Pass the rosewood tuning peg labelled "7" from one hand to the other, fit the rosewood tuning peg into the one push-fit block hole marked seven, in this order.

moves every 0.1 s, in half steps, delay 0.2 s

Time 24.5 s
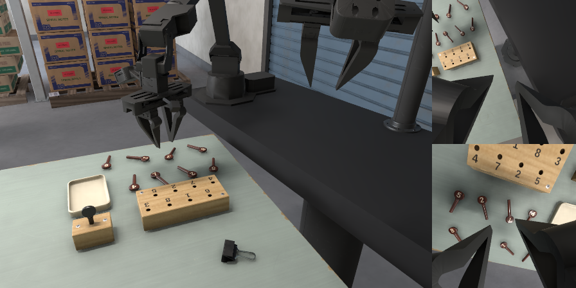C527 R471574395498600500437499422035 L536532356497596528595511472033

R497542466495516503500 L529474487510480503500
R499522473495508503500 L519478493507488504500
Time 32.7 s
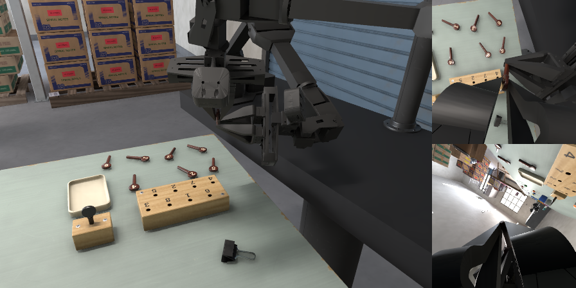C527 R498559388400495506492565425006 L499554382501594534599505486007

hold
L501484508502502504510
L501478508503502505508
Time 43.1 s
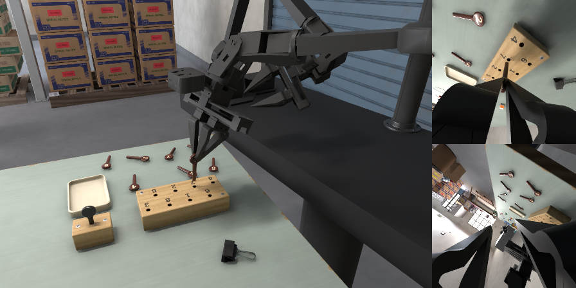C527 R516557419409541489538570440034 L489573376460589480557507418005

L493482502
L492484501500500503500
L490488502498502499500
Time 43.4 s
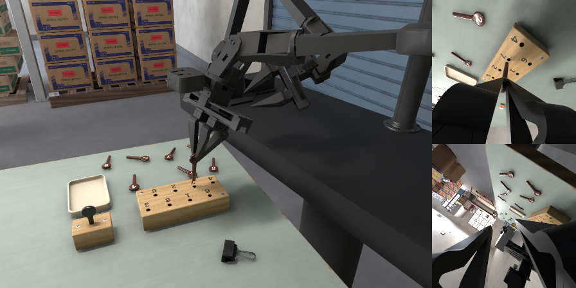C527 R516557419409541489538570440034 L489573376460589479557507418005

L490492502495504496500
L490492502495504496500
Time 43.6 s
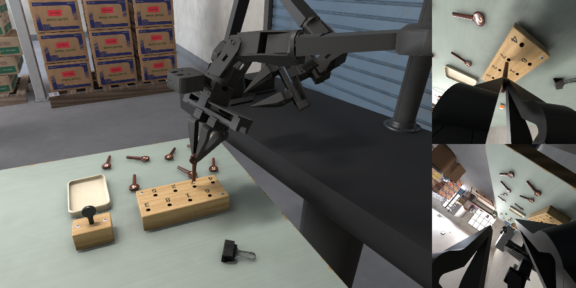C527 R516557419409541489538570440034 L489573376461590479557506418005

L490492502497502497500
L490488502498502499500
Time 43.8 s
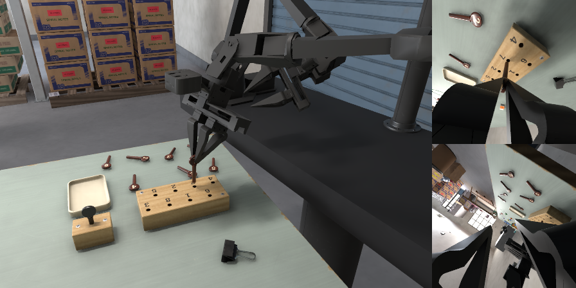C527 R516557419409541489538570440034 L489574376462590478556503417005

hold
hold
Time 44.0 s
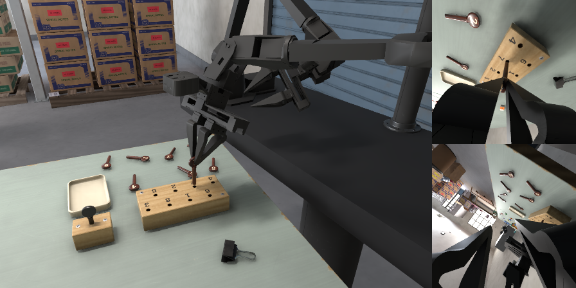C527 R516557419409541489538570440034 L488575376464590477555501417005

hold
L492482501
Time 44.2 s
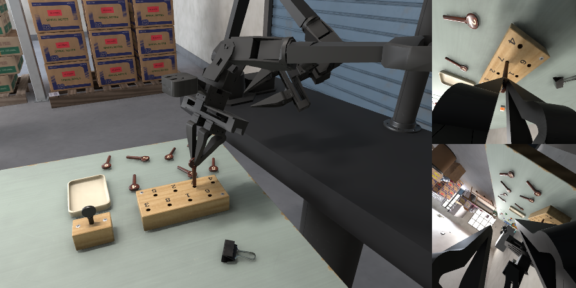C527 R516557419409541489538570440034 L488576376465591476555500416005

L493484499
L493486499503498503500
L493490499
L493492499502498501500
L491492498
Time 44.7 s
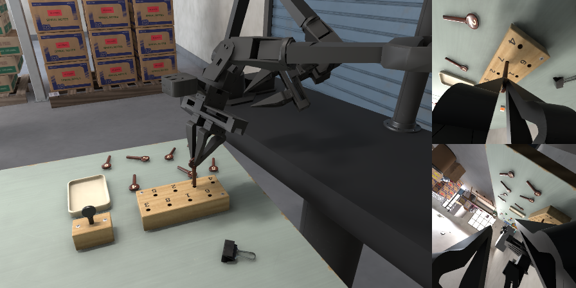C527 R516557419409541489538570440034 L488576376465591476555500416005

L490490500
hold
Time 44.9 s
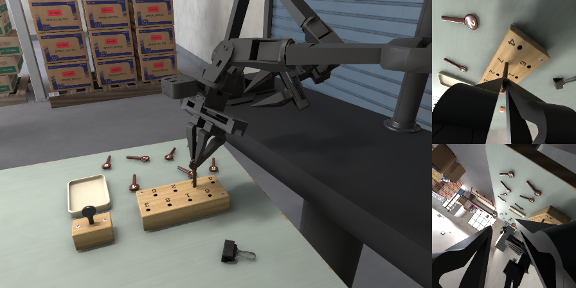C527 R516557419409541489538570440034 L488577376465591476555499417005

hold
hold
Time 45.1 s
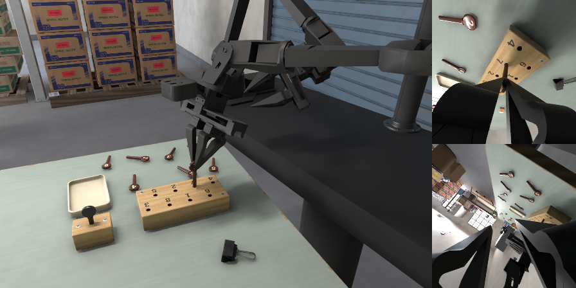C527 R516557419409541489538570440034 L488577376466591476555499417005

hold
L492484501
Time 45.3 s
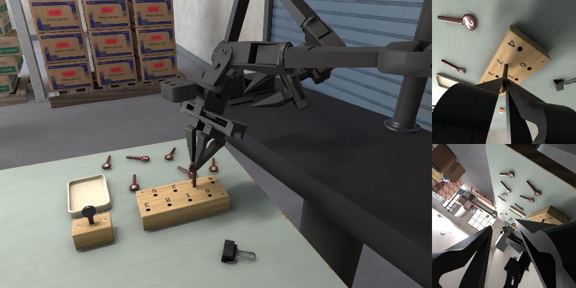C527 R516557419409541489538570440034 L488578376466591476555499417005

L492490501
L492496501
L492500501
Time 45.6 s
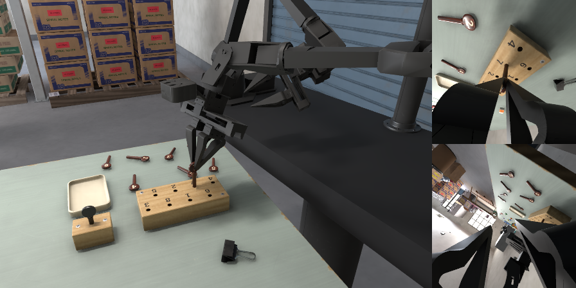C527 R516557419409541489538570440034 L488578376466591476555499417005

L494506501
L501516498500498500500
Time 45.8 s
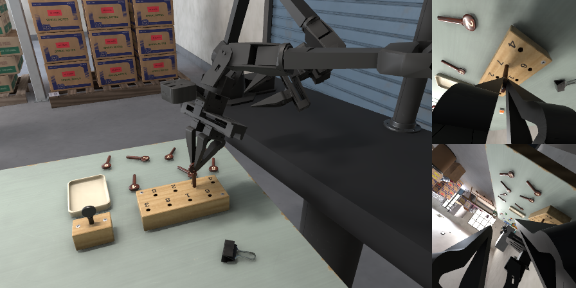C527 R516557419409541489538570440034 L488578376466591476555499417005

L504516498500498497500
hold
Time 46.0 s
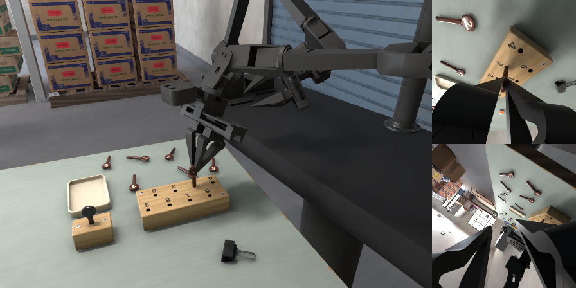C527 R516557419409541489538570440034 L488580376466591476555499417005

L503502500
hold
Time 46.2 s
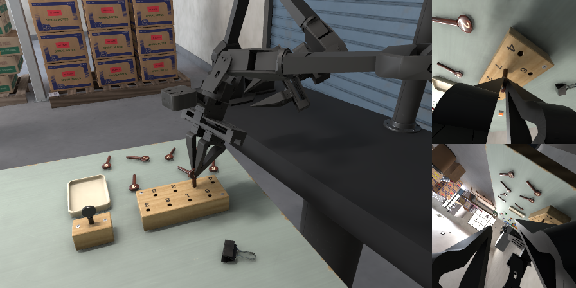C527 R516557419409541489538570440034 L488581376467591476556498417005

hold
L500502500500504500500
L499506502502512501500
L497512503502518501500
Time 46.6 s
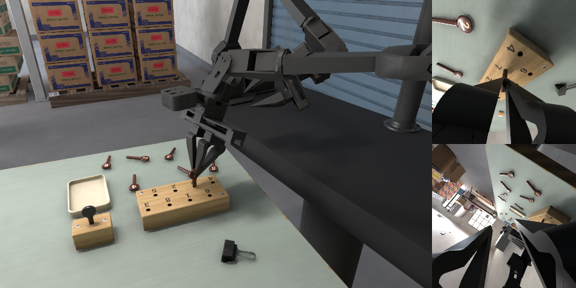C527 R516557419409541489538570440034 L488581376467591476556498417005

L499518502503520500500
L504526501503516497500
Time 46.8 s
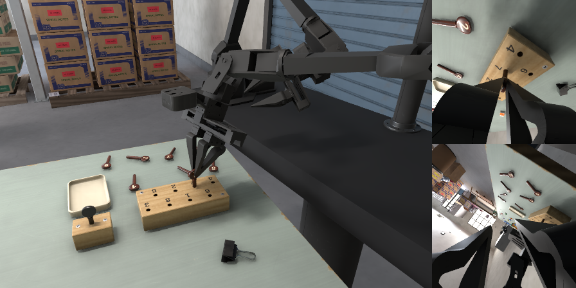C527 R516557419409541489538570440034 L488581376466591476554498416005

L510536500502510494500
L513540500
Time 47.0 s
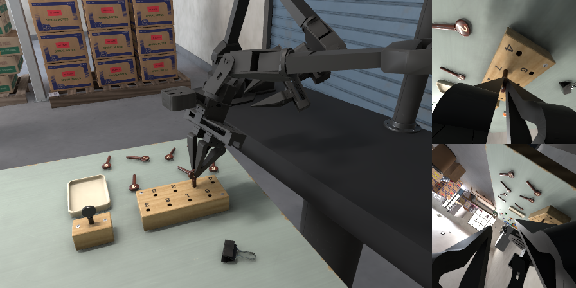C527 R516557419409541489539570440034 L488582376464591478549498413005

L510540500
L509538502
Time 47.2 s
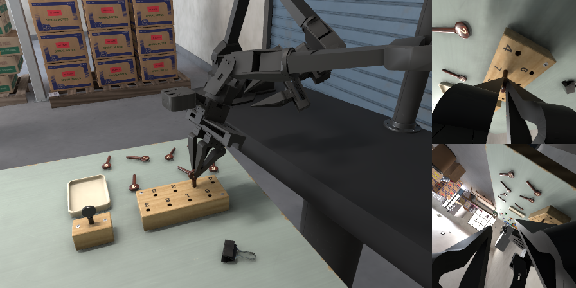C527 R516557419409541489539570440034 L488582376463591479546499411005

hold
hold
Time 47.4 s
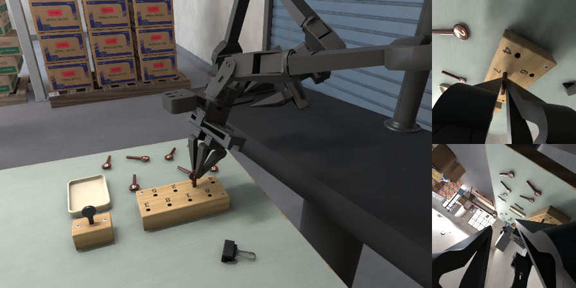C527 R516557419409541489539570440034 L489583376463591480546499411006

hold
hold
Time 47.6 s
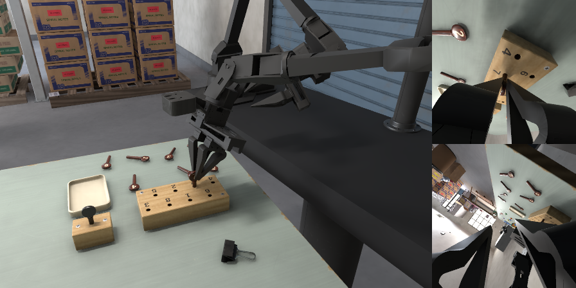C527 R516557419409541489539570440034 L489584376464591480546499411006

L503510503501500498500
L495482503503500503500
L489460504505500507500
L485444506505500509500
L485438506507500511500
L484436507
hold
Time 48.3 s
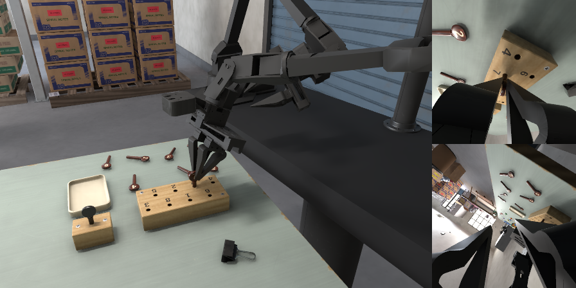C527 R516557419409541489539570440034 L489583376464591480546499411006

hold
hold
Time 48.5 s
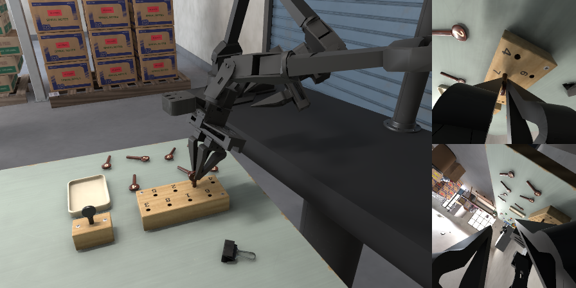C527 R516557419409541489539570440034 L489583376464591480546499411006

L482440506505500512528
hold
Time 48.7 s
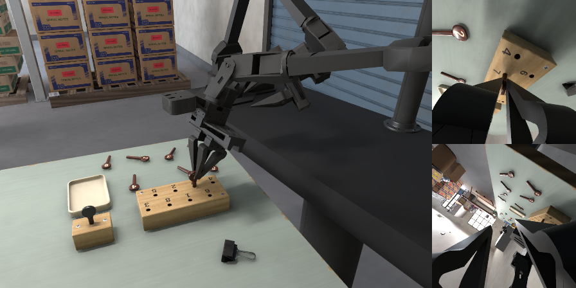C527 R516557419409541489539570440034 L489583376464591480546498411006

hold
L485444506507500511500
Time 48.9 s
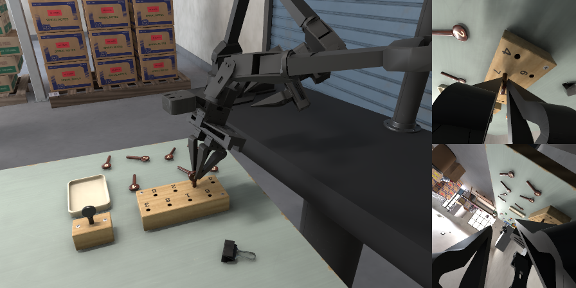C527 R516557419409541489539570440034 L489583376464591480546499411023

L489442507
L492436509
L500422513506500508500
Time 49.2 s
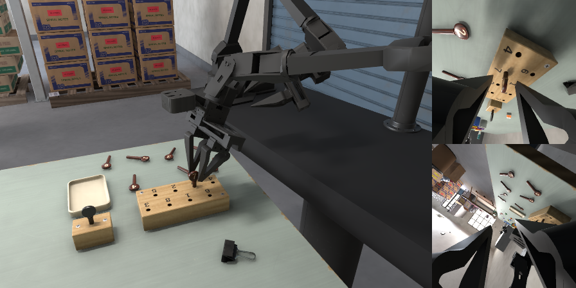C527 R516557419409541489539570440034 L488582376463591480546499411034

L507406516
L515384520
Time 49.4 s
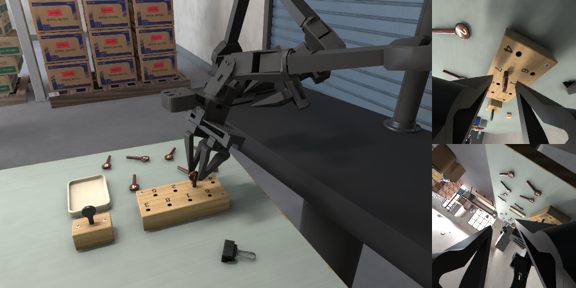C527 R516557419409541489539570440034 L488582376463591480546499411034

L518362525508502509500
L520346527
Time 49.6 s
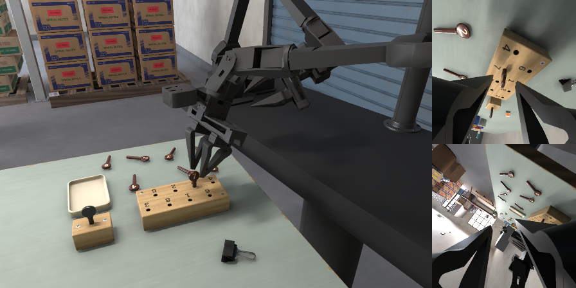C527 R516557419409541489539570440034 L490579376464591479546498411034

L524340525
L522350521508502509500
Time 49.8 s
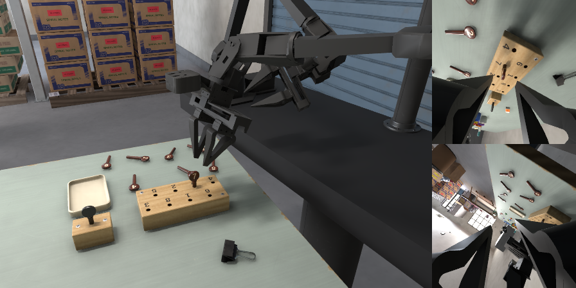C527 R516557419409541489539570440034 L491575377464591479546498411034

L517370517
L510396513
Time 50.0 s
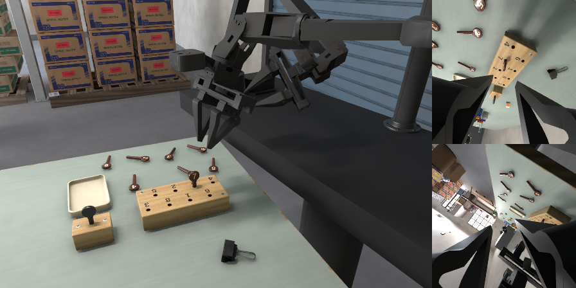C527 R516557419409541489539570440034 L493566379464591480546498411034

L504420508
hold
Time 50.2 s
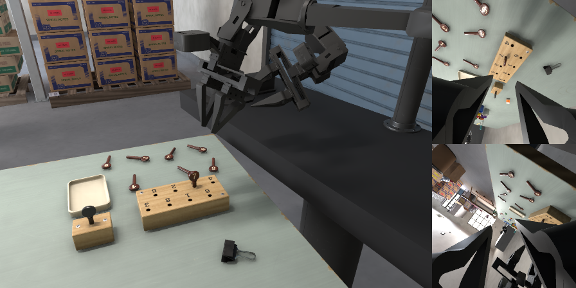C527 R516557419409541489539570440034 L495558380464591481545499411034

hold
hold
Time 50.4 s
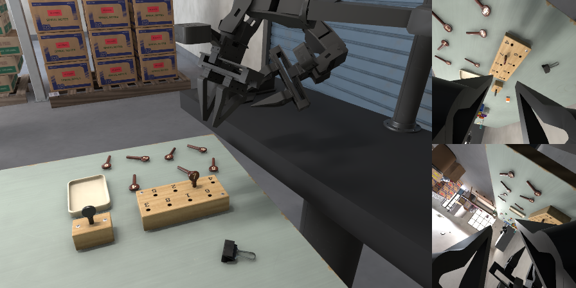C527 R516557419409541489539570440034 L495557381464591480545499411034

hold
hold
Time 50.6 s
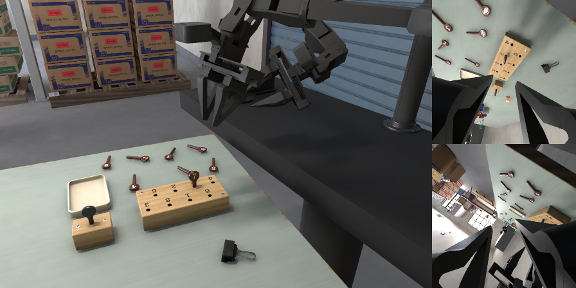C527 R516557419409541489539570440034 L495556380464591480545499411034

hold
hold
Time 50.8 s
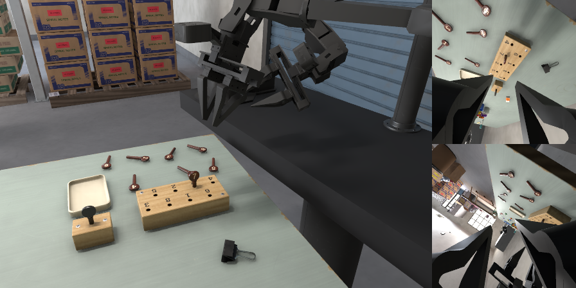C527 R516557419409541489539570440034 L495556381464591480545499411034

hold
hold
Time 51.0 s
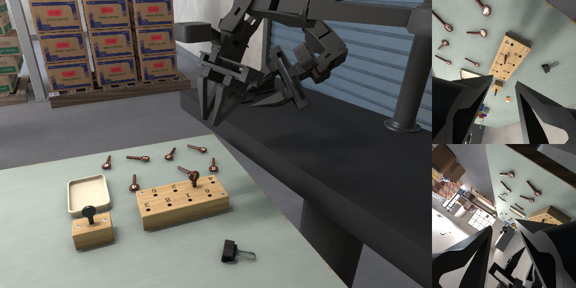C527 R516557419409541489539570440034 L495556381464591480545499411034

hold
hold
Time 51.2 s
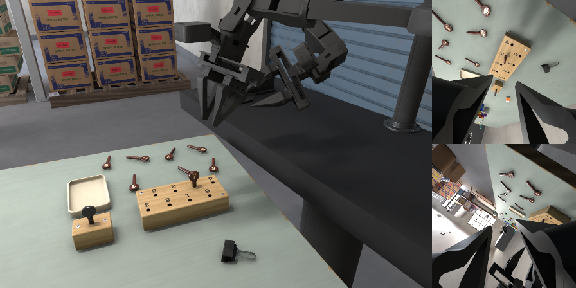C527 R516557419409541489539570440034 L495556381464591480545499411034

done
